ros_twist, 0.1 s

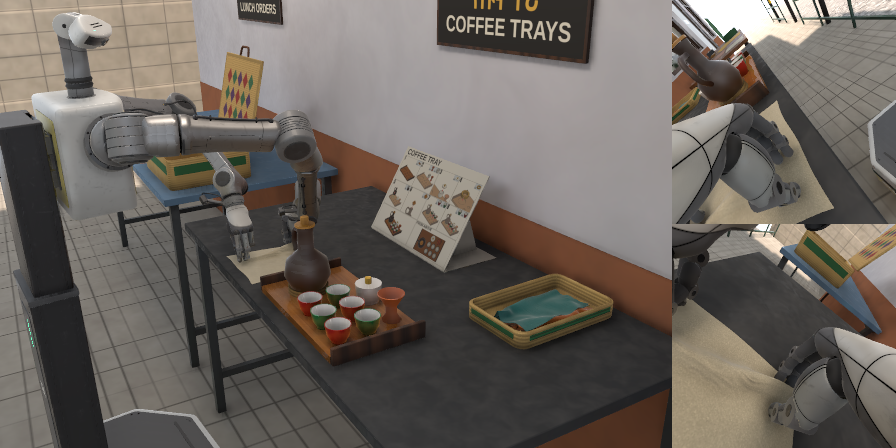R 617 -7 16, 1 1 -100, 13 99 1, 26, tips 15 31 134, 25 72 135, 7 73 135, -11 43 71. L 443 19 22, 0 -2 -100, 13 99 -2, 33, tips 15 -26 134, 25 -75 136, 6 -75 136, -11 -44 71. Base. Camera -309 -1731 828, 50 79 -36, 84 -55 -4

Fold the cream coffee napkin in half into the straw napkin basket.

right_twist: {linear: {x: -0.001, y: 0.003, z: 0.001}, angular: {x: 0.00, y: 0.00, z: 0.00}}
right_gripper: {position: 0.026}
right_thumb: {thumb_x: 0.000, thumb_y: 0.000, thumb_z: 0.000}
right_index: {index_x: 0.000, index_y: 0.000, index_z: 0.000}
right_middle: {middle_x: 0.000, middle_y: 0.000, middle_z: 0.000}
right_ring: {ring_x: 0.000, ring_y: 0.000, ring_z: 0.000}
left_twist: {linear: {x: 0.000, y: 0.000, z: 0.000}, angular: {x: 0.00, y: 0.00, z: 0.00}}
left_gripper: {position: 0.051}
left_thumb: {thumb_x: -0.004, thumb_y: 0.032, thumb_z: 0.000}
left_index: {index_x: 0.000, index_y: -0.033, index_z: 0.000}
left_middle: {middle_x: 0.000, middle_y: -0.034, middle_z: 0.000}
left_ring: {ring_x: 0.000, ring_y: 0.000, ring_z: 0.000}
cmd_vel: {linear: {x: 0.000, y: 0.000}, angular: {z: 0.00}}
